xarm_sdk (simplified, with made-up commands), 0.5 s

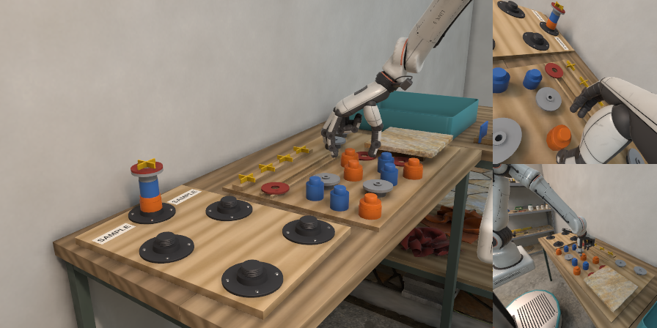R 542 -224 916, 1 0 -100, 95 31 1, 80, tips 21 16 177, 34 117 178, 9 117 178, -14 57 94, -30 55 85. Base. Camera 151 1050 1355, 47 -81 -34, -87 -49 -4
arm.set_servo_cartesian([542.3, -223.9, 915.9, 179.7, 0.1, 108.0])
arm.set_gripper_position(499)
arm.move_thumb(21.4, 15.8, 176.8)
arm.move_index(33.8, 117.1, 178.1)
arm.move_middle(8.8, 117.1, 178.0)
arm.move_ring(-13.8, 56.9, 93.8)
arm.move_little(-30.4, 55.3, 84.7)
base.move(0.0, 0.0, 0.0)

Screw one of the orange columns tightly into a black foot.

arm.set_servo_cartesian([538.9, -224.8, 861.5, 179.7, 0.0, 108.0])
arm.set_gripper_position(417)
arm.move_thumb(21.5, 22.5, 176.9)
arm.move_index(33.7, 109.0, 178.1)
arm.move_middle(8.8, 109.1, 178.0)
arm.move_ring(-13.8, 56.9, 94.2)
arm.move_little(-29.6, 55.3, 84.9)
base.move(0.0, -0.1, 0.0)
